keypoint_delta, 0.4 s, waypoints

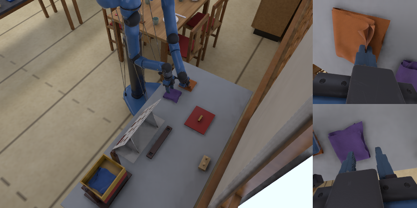R 106 1389 1122, 15 98 -10, -56 0 -83, 44. L 253 1501 1263, 24 90 37, -50 44 -75, 2. Base. Camera 1531, 0 82 58, 100 0 0

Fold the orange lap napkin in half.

R500500500 L500506499501498504497502497 B500500500
